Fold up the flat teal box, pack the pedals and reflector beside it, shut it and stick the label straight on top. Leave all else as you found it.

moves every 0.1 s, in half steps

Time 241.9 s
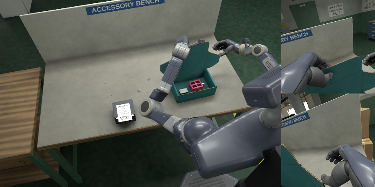C552 R597744513417556496488490599044t514520624i521578625m504580625r488580622l472582609e678743423 L553721499540585533519528406000t517458623i522446626m503448624r487450622l472449609e496729404

R456504462480470495500t503519496i500489498m500494499
R455504470480470495500t503522494i499486498m500492499r500495500l500495500
R454504477481472494500t500489502i500502501m500497501
R454502482486476495500t500484505i500504502m500497501r500495500l500495500
R457500485490484496500t500477507 Lt501468482i497524488m502508496l502502499
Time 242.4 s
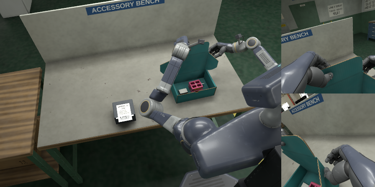C552 R587745505425557465463508593021t513535621i521570625m504573625r488574622l472576609e671736432 L552721499540585533519528406000t517458623i522446625m503448624r487450621l472449610e496729404

R460502485496494499500t502489504i500498500m500495500r500495500l500495500
R470500489501504501500t504501500i500496499m500499499e497502500
R481498494507512501500t505519496i500490498m500496499r500495500l500495500 L504506498l503503498
R486496495509514502500t504511498i500495499m500499500r500496500l500496500
R487496496510514504500t503505499i500499500m500500501
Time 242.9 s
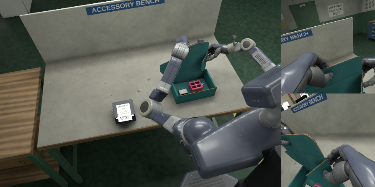C552 R580745503424557468466507594017t512534622i521563624m504568624r488567622l472569609e670736432 L552721499540585533519528406000t516458623i521445626m504448624r487450621l473450609e496729404

R490496499510514504500r500498500 Lt501469483i498525487m500508496l502501499
R492496500510514504500m500501500
R493498499509514502500t503502500i500499500m500499499r500498500l500497500
R494498497506510503500r500498500 Ll501500500
R496498499504506501500
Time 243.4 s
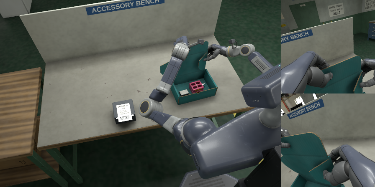C552 R578745503420557481476499597020t513532623i521564624m504568624r488564622l472566609e672740429 L552721499540585534519528406000t516458623i520445626m503448624r487450621l474449608e496729404

Rm500499500
R500498500501502501500
hold
Rt503503500 Lr502507497l499500500
hold
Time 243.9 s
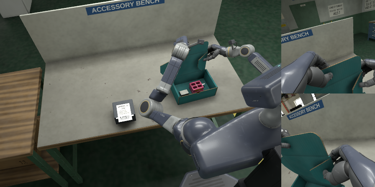C552 R578745503420557482477498597019t513532623i521564624m504567624r488563622l472565609e673740429 L552721499540585534519528406000t516458623i520445626m503448624r487450621l474449609e496729404

Rr500499500
Rt502504499i500499500m500499500
Rt502505499i500498500
Rt502506499i500497500m500498500l501499500
Rt502507499r500499500
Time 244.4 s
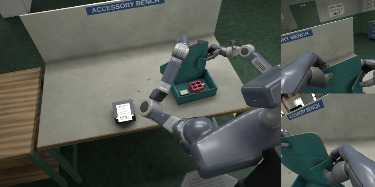C552 R577745503420557482477498597016t514534623i521562624m504566624r488562622l472565609e673740429 L552721499540585534519528406000t516458623i520445626m503448624r488451622l473449609e496729404

Rt502508498i500497499m500498500l500499500
Rt503509498i500497499m500497500r500498500l500498500 Lt500470484m501507497
Rt503510497i500496499
Rt503510497i500496499m500497499l500498500
Rt502510497i500495499m500497499r500498500
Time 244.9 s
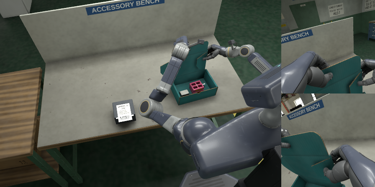C552 R577745503420557482477498597007t514539622i521559624m504563624r488560622l472562609e672740429 L552721499540585534519528406000t516458623i520445626m504448625r488451621l473449609e496729404

Rt502510496i500495498l500498500
Rt502509497i500495499m500498500l500499500
R500480503500500500500t501504498i500498499m501500500r500501500
R500456506497496500500t500499500i500501500m500502500l500501500
R500440508496494499500t500498500i500502500m500504500r500503500l500503500e494456530
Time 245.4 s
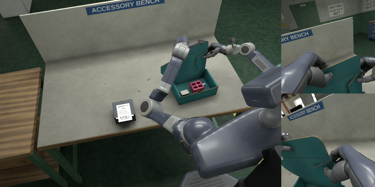C552 R577742504420557482477498597005t514540622i521558624m504560624r488559622l472561609e672738430 L552721499540585534519528406000t516458623i520445626m504448625r488451621l473449609e496729404

R498440509494494497500t501501500i499500500m499501500r500501500l500501500e494452530 Lt500473486i499524488m501506497r500506497
R496448504504498493500t501501500i500501500m500501500r500501500l500502500e497456524 L503504497t499487495i500511496m500503499r500503499
R493458499516500482500t501496500i500502500m500502500r500505500l500505500 Lt500501500i500499500m500499500r500499500
R493464496523500478500t501494501i500503501m500501501l500506500 L503502497t500502500i499498500m500498500r500498500l500498500
R491466495526502478500m500501501 L503500497t500503500i499497500m500497500r500497500l500496500
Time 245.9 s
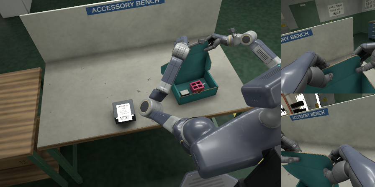C552 R577728506428567484474494596013t514535622i521561624m504564624r488565622l472566609e672725436 L552721499540585533519528406000t516460623i520443626m504447625r488450622l473449609e496729404

R491466495526502478500t500495501i500503501m500501501 L500496497t499503500i500497500m500496500r500496500l500495500
R491464492526502478500t500496501 L493494496501500499500t499510500i500491499m500490500r501486501l501491500
R488466492524502476500t500496501i500503501 L467494489501498496500t499519501i500484499m500483500r501482500l500485501
R484470491523502478500t500499501i500500501m500500501r500498500l500498500e494456513 L432496479501496490500t499525501i500478499m500480500r500473500l500479502
R475478488518500484500t501503500i500499500r500497500l500496500e489466512 L407496472501496487500t500521501i501481500m500479500l499481501
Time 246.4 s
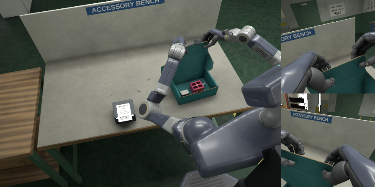C552 R575721506442581502473479594020t515530624i521565625m504565625r488566622l472568609e672714440 L548720497542584534521527406026t515473624i520431625m504433625r488434622l473435609e493731401

R465488487514500488500t500500501r500499500l500499500e481478512 L395496469501496484500l500485500
R455496487t501505499i500496499m500498499r500498500l500498500e470482516 L393500472501494482500t500506500r500493499l500490499
R450502484503500497500t501513496i500492498m500496498r500494500l500495500 L393506478502492480500l500493499
R455506484t503524491i500487496m500493497l500494500 L393514487502492477500
R465506487t504532485i499483494m501491497 L393520492500490473500e490524461
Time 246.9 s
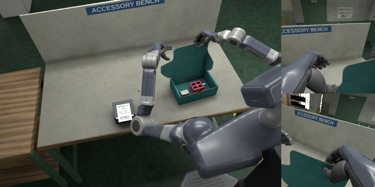C552 R563719502449585509471473592003t516541621i521557624m504561624r488559622l472562609e665710443 L517721491555574538532524408059t515491624i521416625m504416625r488415621l473414609e486739387

R480502492t504527485i499484493m501492497 L405528497500490473500l500499500e494522468
R493502496t503523487i499482492m500494498r500498500l501498500 L422534502502490474500e503524479
R500502497t504522488i499479491m500493498r500497500l501497500 L451540507502492480500e511524488
Rm500492497 L476546511502494486500e515522492
R501504496500500500500t503524487i497478490m501491497r501494498 L495550514501496490500
